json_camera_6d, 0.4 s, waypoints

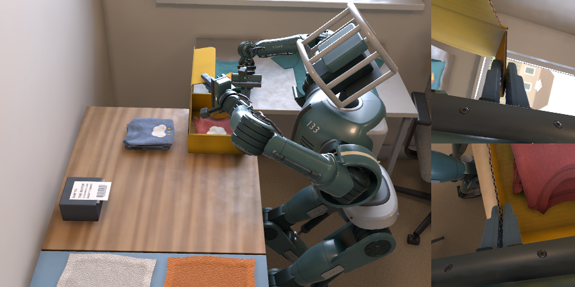R 111 -141 1919, -3 98 19, -100 -3 -1, 3. L -33 -207 1644, -52 -56 65, -1 -75 -66, 8. Base. Camera 1220, 3 -75 -66
{"right": {"position": [0.111, -0.141, 1.919], "rotation": [0.009, 0.195, -0.981, -1.000, -0.028, -0.014], "gripper": 0.003}, "left": {"position": [-0.033, -0.207, 1.644], "rotation": [-0.852, 0.353, -0.386, -0.013, -0.752, -0.659], "gripper": 0.008}, "base": [0.000, 0.000, 0.000]}

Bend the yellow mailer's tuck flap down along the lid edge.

{"right": {"position": [0.112, -0.141, 1.920], "rotation": [0.008, 0.194, -0.981, -1.000, -0.019, -0.012], "gripper": 0.004}, "left": {"position": [-0.034, -0.195, 1.653], "rotation": [-0.820, 0.166, -0.547, 0.279, -0.719, -0.636], "gripper": 0.009}, "base": [0.000, 0.000, 0.000]}
